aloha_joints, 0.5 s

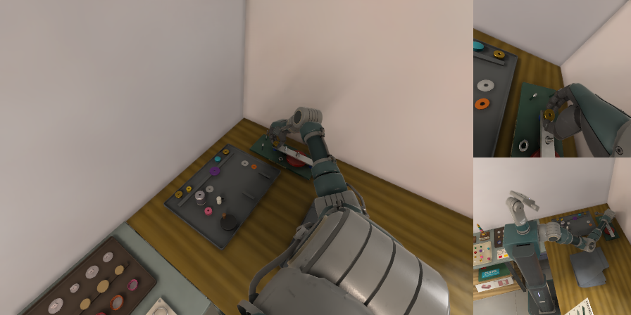R joints 5 41 37 70 44 -65 -25, 437 -639 57, 1 -1 -100, 95 -31 1, 19, tips 15 28 124, 24 62 125, 6 63 126, -10 40 59, -21 40 54. Torso joints 763. Base. Head -46 48. Camera 108 -63 682, 47 -48 -75, -72 -70 0
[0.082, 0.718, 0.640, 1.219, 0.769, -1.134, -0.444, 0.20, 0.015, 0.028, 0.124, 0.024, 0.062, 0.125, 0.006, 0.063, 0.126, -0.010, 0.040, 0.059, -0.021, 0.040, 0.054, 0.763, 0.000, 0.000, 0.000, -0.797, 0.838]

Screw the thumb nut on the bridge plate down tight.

[0.276, 0.484, 0.618, 1.341, -0.188, -1.330, 0.680, 0.05, 0.016, 0.038, 0.122, 0.023, 0.055, 0.123, 0.006, 0.053, 0.123, -0.010, 0.041, 0.057, -0.022, 0.042, 0.051, 0.764, 0.000, 0.000, -0.001, -0.797, 0.838]
